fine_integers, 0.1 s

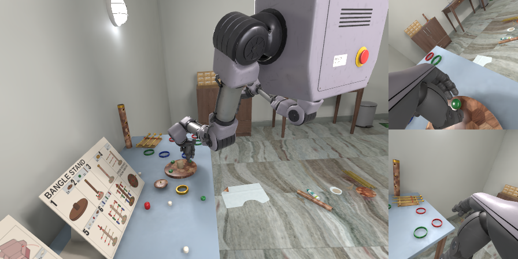R 640 -201 1013, 24 42 -88, 97 0 26, 96, tips 15 -12 123, 26 105 124, 5 106 125, -16 106 122, -40 102 103. L 567 135 808, 0 0 -100, -70 71 0, 28, tips 15 -25 124, 22 -68 125, 5 -69 125, -11 -40 62, -27 -37 56. Base. Camera -384 574 1380, 83 -42 -36, -47 -88 -7
64006,-20122,101288,-20087,-21377,-7291,9600,1503,-1207,12306,2592,10546,12442,500,10636,12531,-1610,10622,12173,-3973,10204,10317,56713,13485,80784,11854,-29078,50,2835,1478,-2509,12384,2239,-6823,12488,500,-6866,12492,-1140,-4010,6178,-2707,-3740,5579,0,0,0

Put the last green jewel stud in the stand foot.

63941,-20110,101246,-20091,-21374,-7284,9600,1499,-1201,12307,2592,10539,12445,500,10631,12533,-1610,10615,12175,-3972,10200,10320,52887,14691,82087,11840,-29062,41,3214,1483,-2309,12388,2301,-7022,12488,500,-7028,12491,-1154,-4011,6480,-2733,-3746,5821,-4,3,0
